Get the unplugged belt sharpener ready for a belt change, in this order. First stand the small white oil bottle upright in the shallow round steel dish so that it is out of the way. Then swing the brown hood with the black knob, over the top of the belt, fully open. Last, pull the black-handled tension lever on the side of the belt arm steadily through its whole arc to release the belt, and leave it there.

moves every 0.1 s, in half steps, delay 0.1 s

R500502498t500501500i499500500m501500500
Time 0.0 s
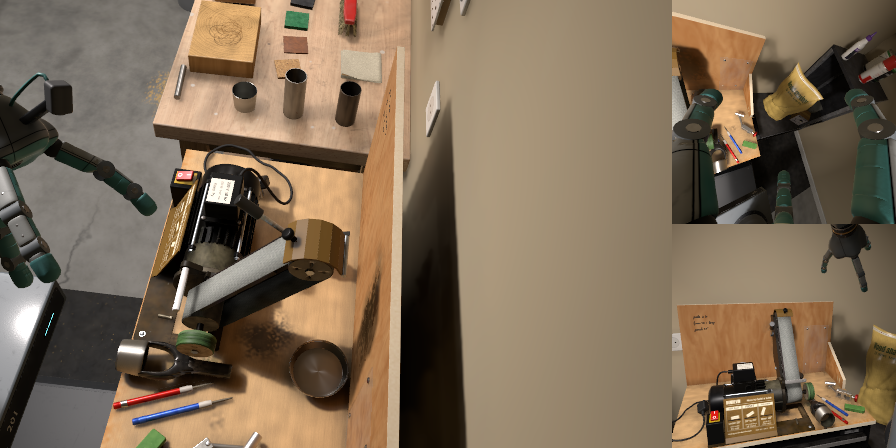C556 R450626321556559441432491427142t500418647i571541647m429541647e350608317

R505506505t500512500i490494500m510494500
R512514518500502500500
R524524535502504502500t500511499i491495499m509495499
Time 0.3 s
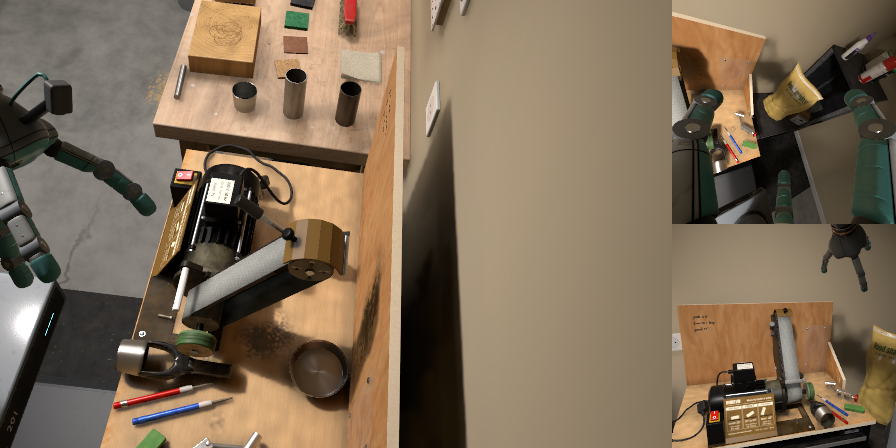C556 R450626321556559441432491427142t500421647i568540647m432540647e350608317

R534534553t500507499i491495499m509495499
R543542572503506504500t500506500i490495500m510495500
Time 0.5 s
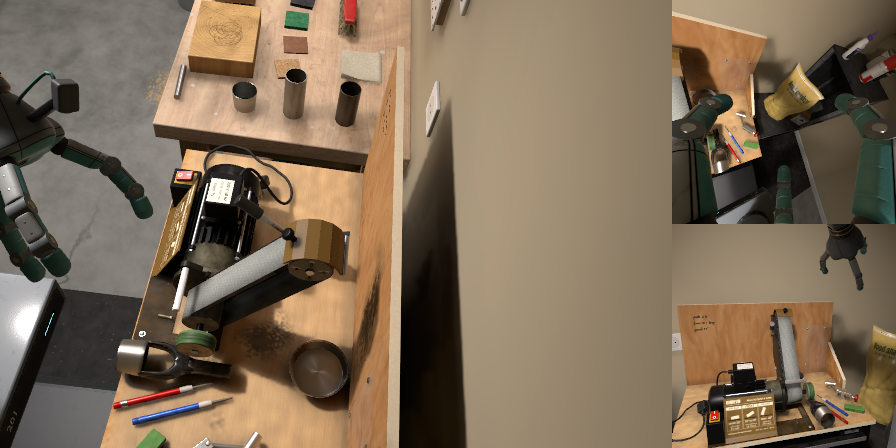C556 R452627323555559441432491427124t500430647i561535647m439535647e353607318

R553552589503508504500t500505500i490494500m510494500
R563562605505510505500t500505500i489494500m511494500
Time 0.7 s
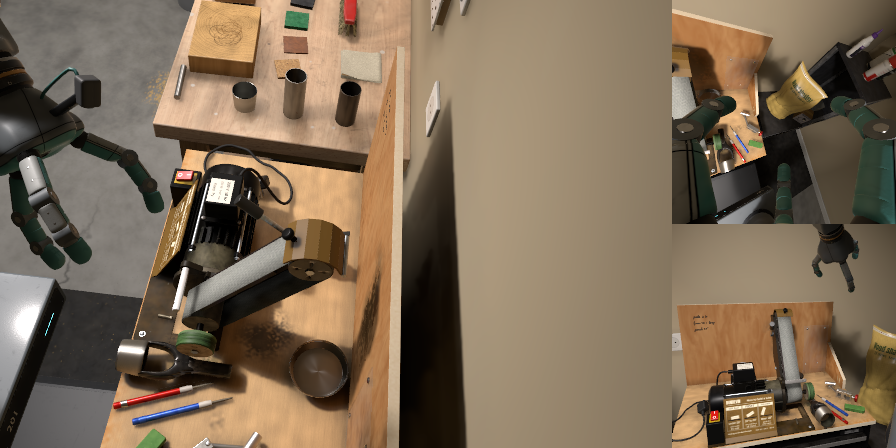C556 R455630328554560441431491428113t500434646i555532646m445532646e357606321

R570570616505510505500t500507500i490494500m510494500
R573574622505510505500t500508500i490494500m510494500
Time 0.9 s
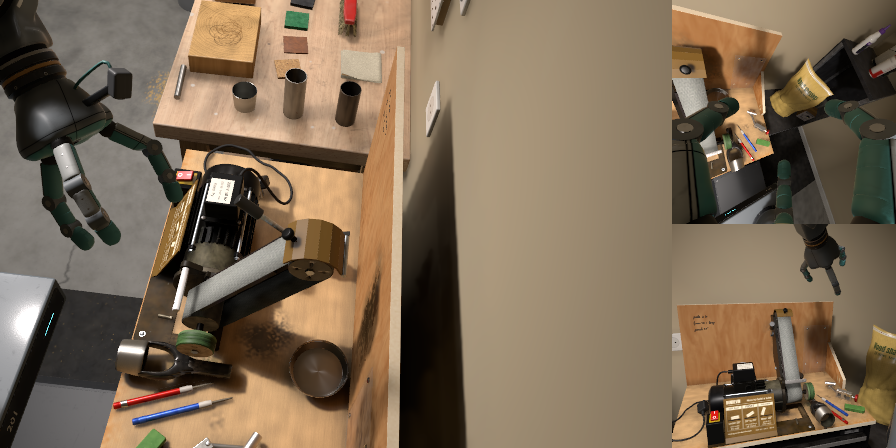C556 R459635336551561440429491430102t500437647i549529647m451529647e365606326

R573576626504510502500t500509500i490494500m510494500
R575578626504510502500t500509500i490494500m510494500
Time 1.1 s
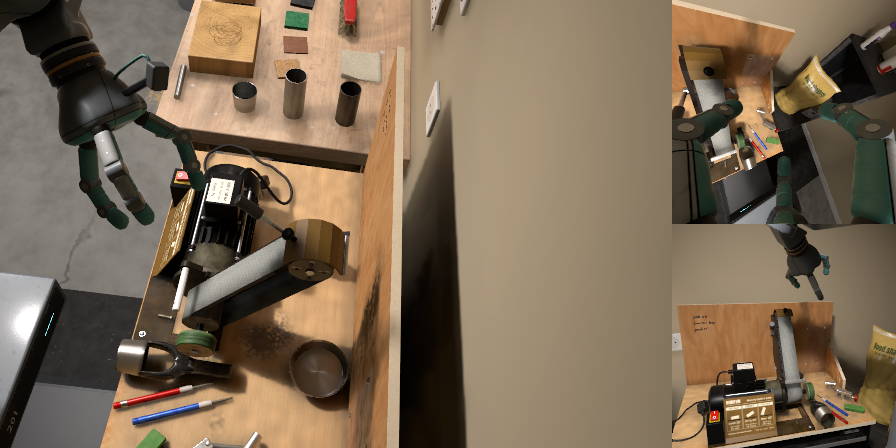C556 R465640346549563439427491432090t500442647i543525647m457525647e374606333

R575580624504510501500t500509500i496497500m504497500
R575580622504510501500t500508500i496498500m504498500
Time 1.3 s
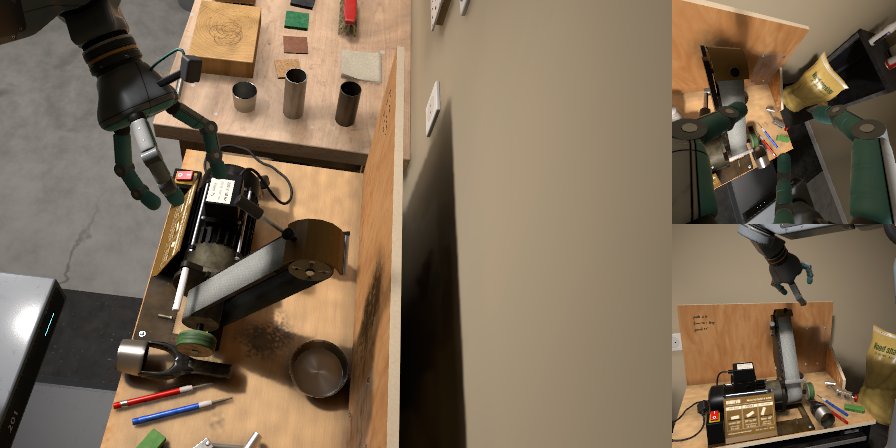C556 R470646356546563438425491434077t500447647i538522647m462522647e383608342

R575582620504508501500t500507500i499500500m501500500
R578584619504508501500t500511499i483491496m517491496
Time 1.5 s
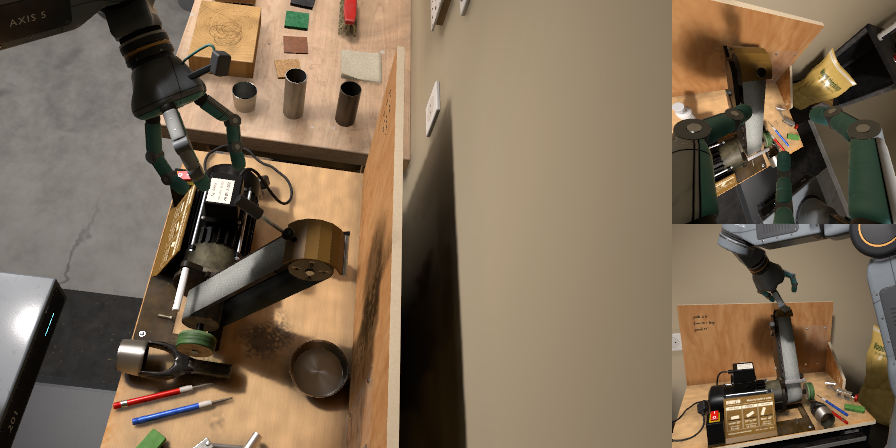C556 R476652366544564437423491437071t500453647i536521647m464520647e392612351

R578588617504506499500t500505500i499499500m501499500
R580592613504506497500t500503500i497498500m503498500
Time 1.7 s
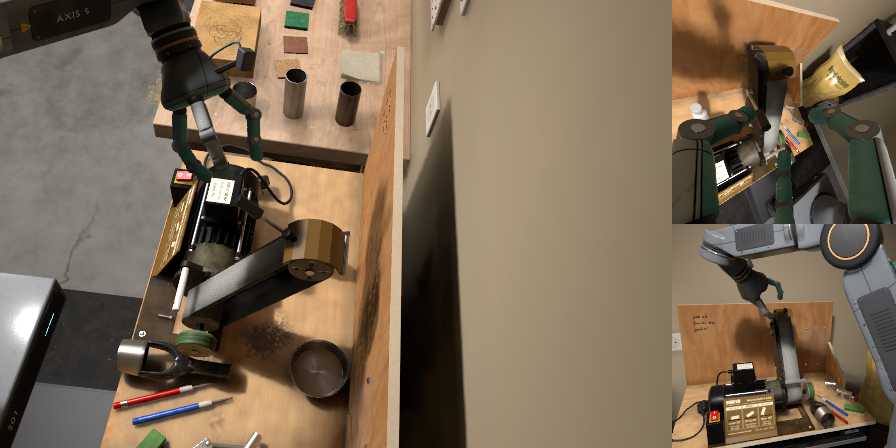C556 R482659376542565437422491439063t500457646i533519646m467519646e400617360

R579596609504504497500t500500501i507504502m493504502
R580600603502504496500
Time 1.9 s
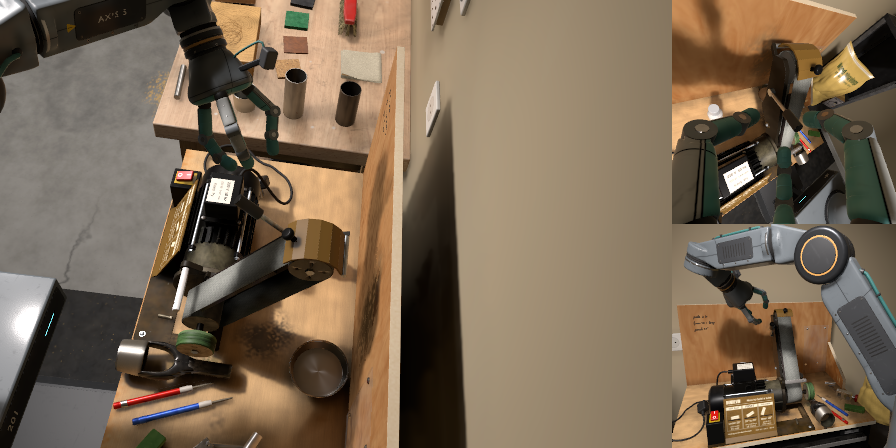C556 R489666386541565437420492440056t500460646i530517646m470517646e408624369

R579606595502502496500t500501500
R576616586
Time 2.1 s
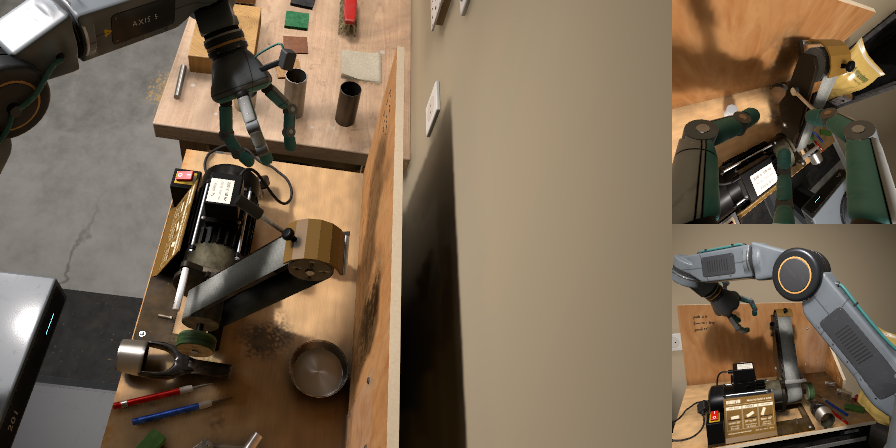C556 R495673395541566437419493441060t500460647i532519647m468519647e415633377

R569626577500498498500
R555632557498496502500
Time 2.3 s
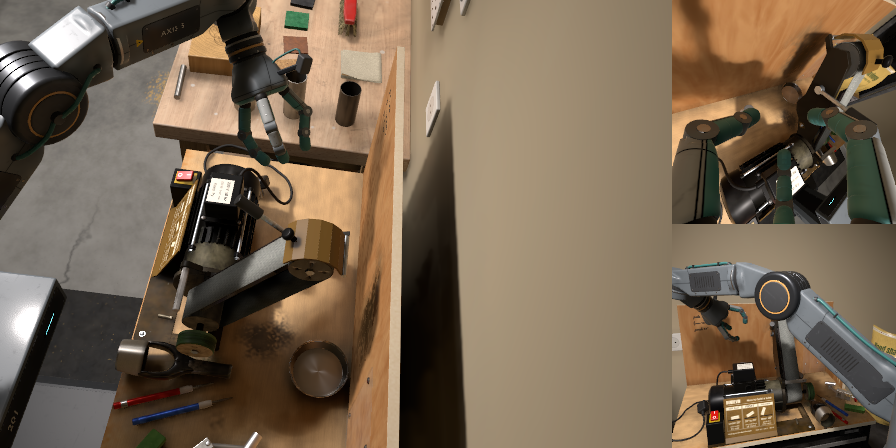C556 R501682402541566436419494442062t500461647i533520647m467520647e422645385

R542632534493496505500
R527620507493496509500
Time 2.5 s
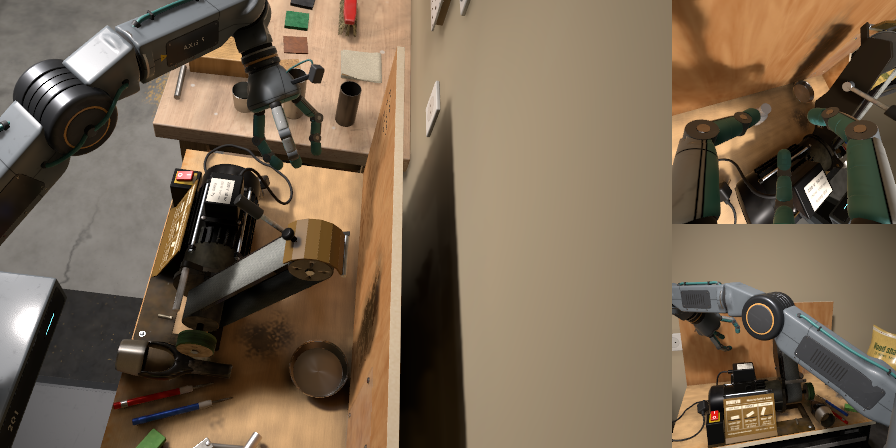C556 R506693408541565436419494442062t500461647i534520647m467520647e427657390

R520602486493496509500
R513578475495496507500
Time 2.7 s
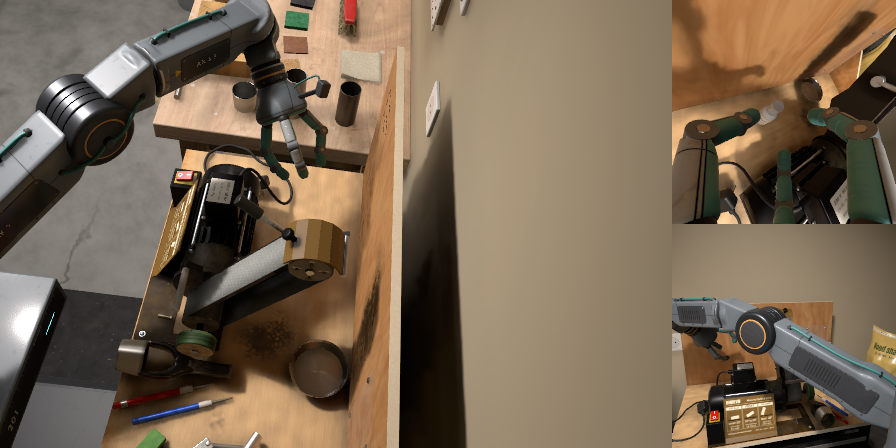C556 R509703410540565435420490441062t500461647i534520647m466520647e430665393

R511556473498498504500
R509534479
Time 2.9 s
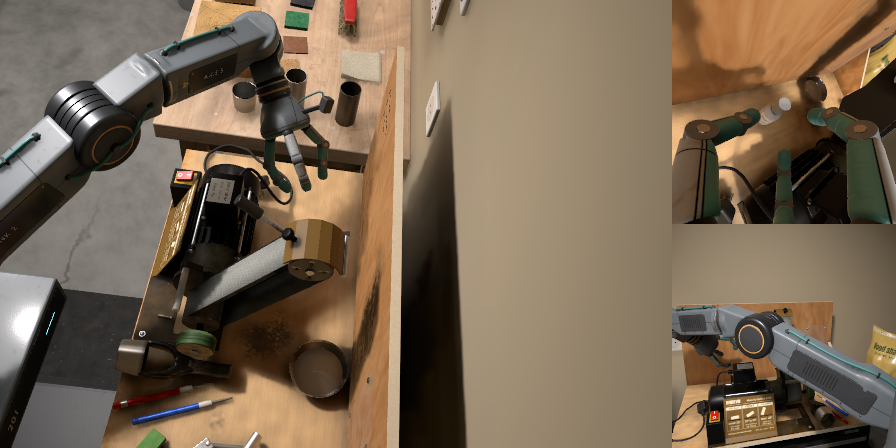C556 R511710408539564434421487441062t500461647i534520647m466520647e431666393

hold
hold
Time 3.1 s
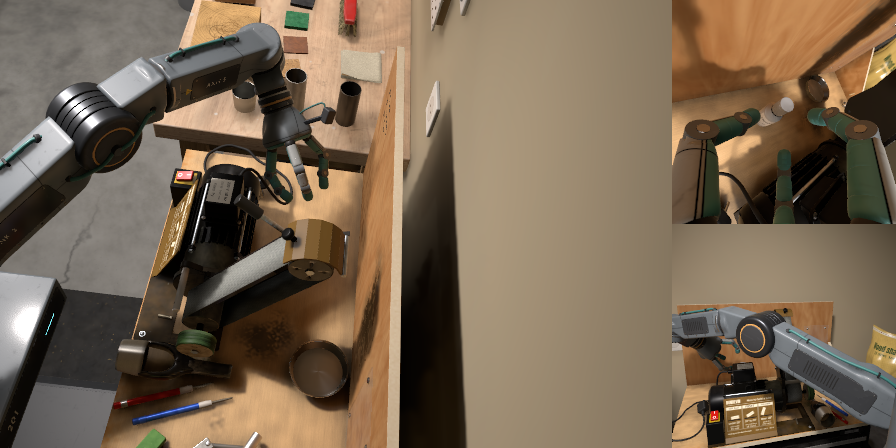C556 R511713406539564434421486440062t500461647i534520647m466520647e432666392

R499502496
hold
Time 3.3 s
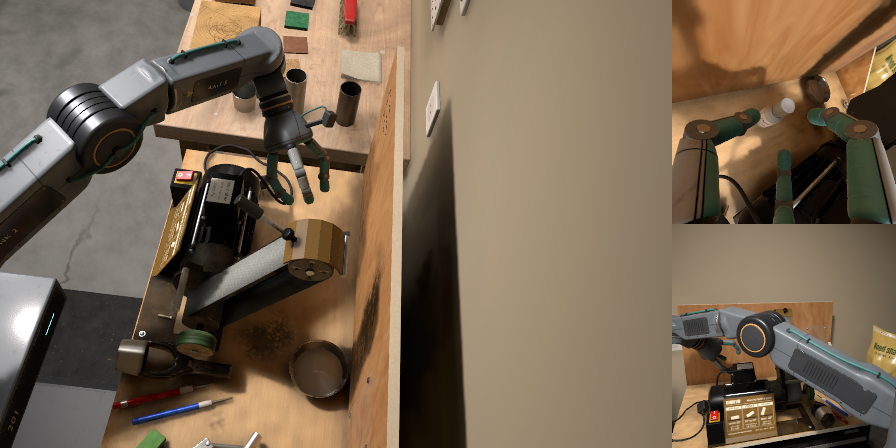C556 R512714406539564434421486440062t500461647i534520647m466520647e432666392

hold
R503510488
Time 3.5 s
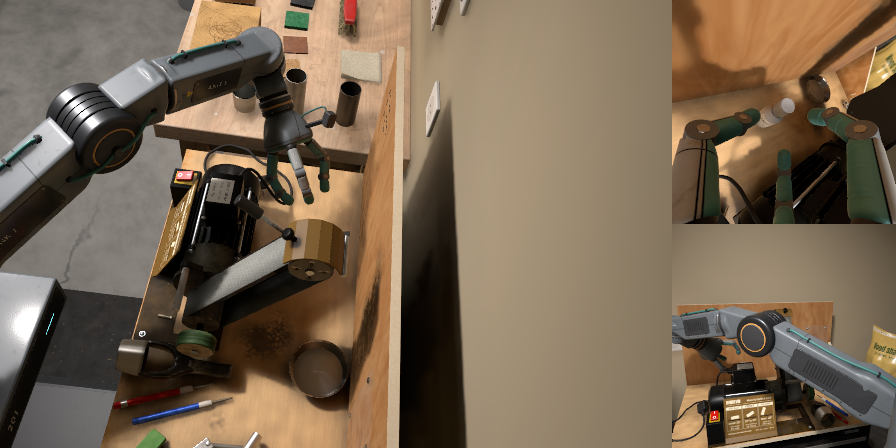C556 R512714406539564434421487440062t500461647i534520647m466520647e432666392

R510520481
R518536468
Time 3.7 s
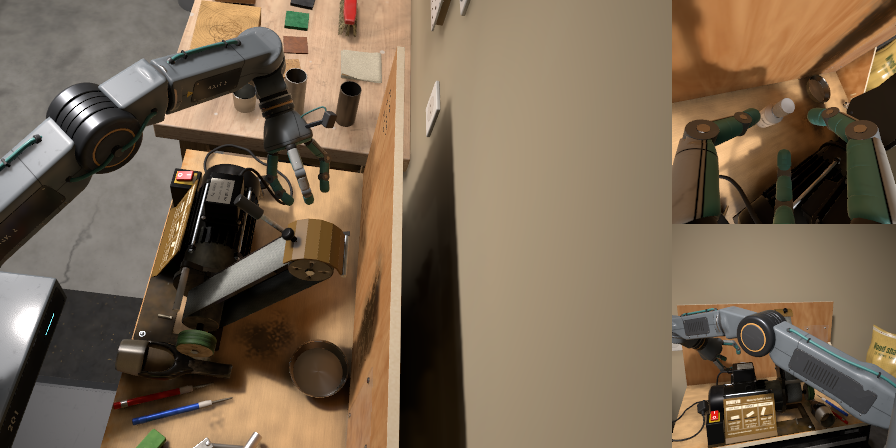C556 R512714406539564434421487440062t500461647i534520647m466520647e432666392

R523546459
R524548455
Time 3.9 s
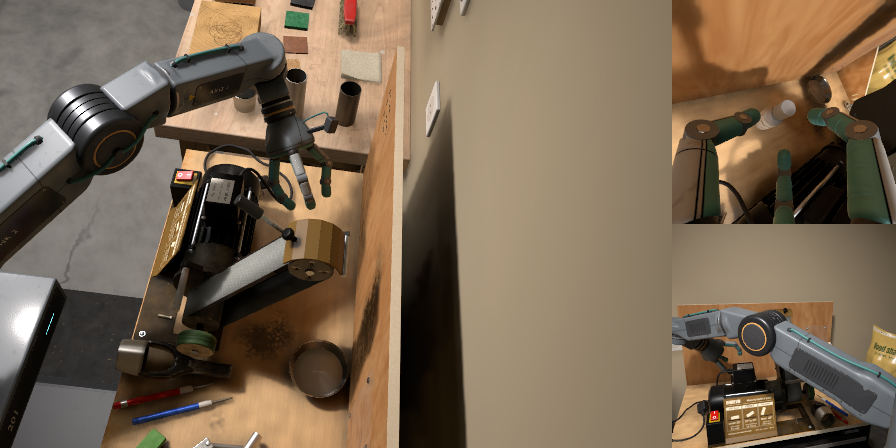C556 R513717404539564434421486440062t500461647i534520647m466520647e433666391

R522546456
R519538464
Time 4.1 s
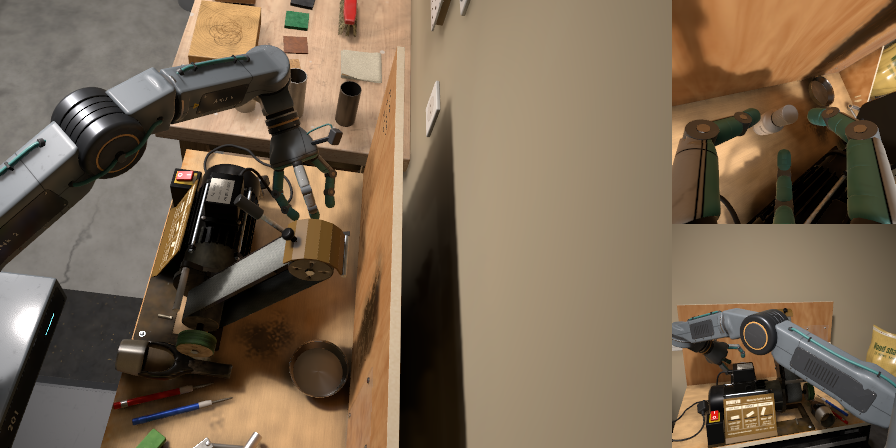C556 R515721400539564434421486440062t500461647i534520647m466520647e434666389

R514530471
R508520481
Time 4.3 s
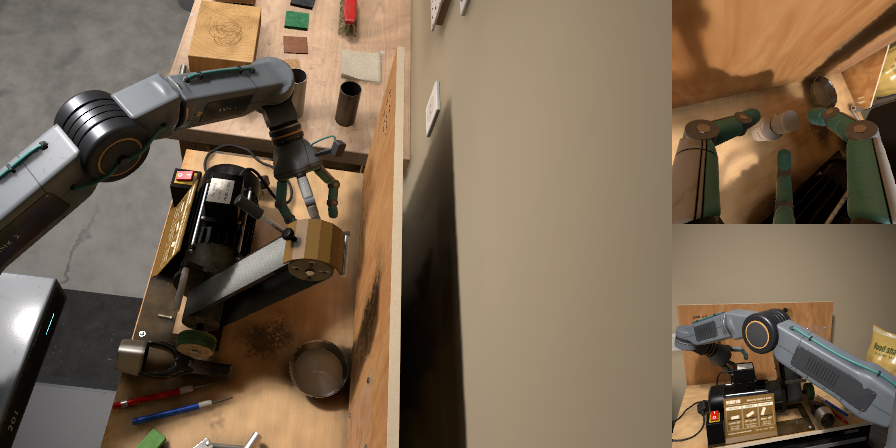C556 R517724397539564434421486441062t500461647i534520647m466520647e436666388

R503510488
hold
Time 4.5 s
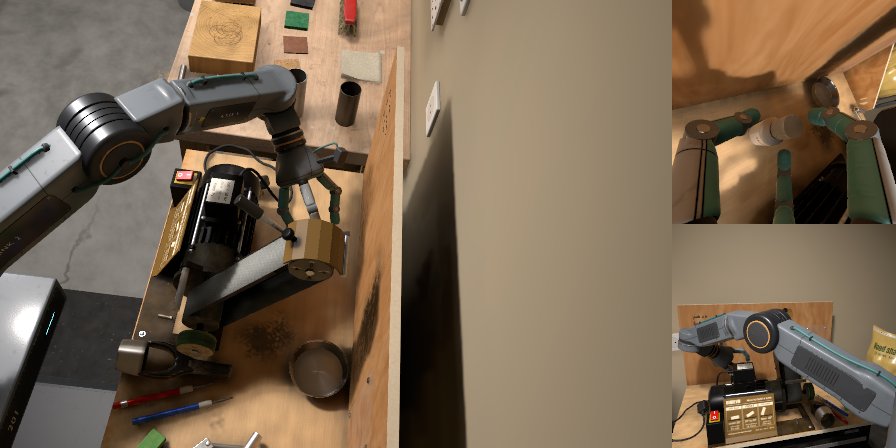C556 R518726396539564434421486440062t500461647i534520647m466520647e436666387

Rt500505500i495497500m505497500
hold
